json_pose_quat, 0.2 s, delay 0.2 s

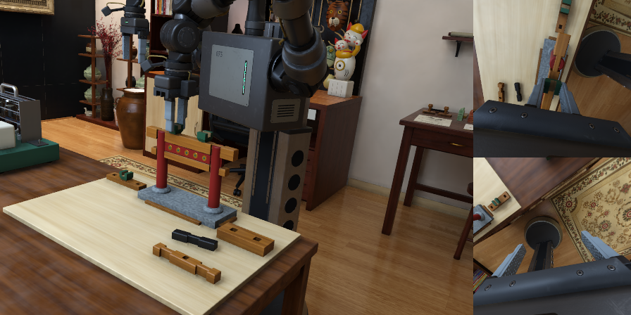R 358 -219 1096, 1 0 -100, -1 -100 0, 110. L 431 194 976, 0 0 -100, -95 -32 0, 29. Camera 922 1043 1209, -60 -74 -30, -79 61 9
{"right": {"position": [0.358, -0.219, 1.096], "rotation": [0.002, -1.000, 0.004, -0.003], "gripper": 0.110}, "left": {"position": [0.431, 0.194, 0.976], "rotation": [0.001, 0.811, -0.585, 0.000], "gripper": 0.029}}

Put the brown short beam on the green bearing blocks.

{"left": {"position": [0.431, 0.195, 0.979], "gripper": 0.044}}
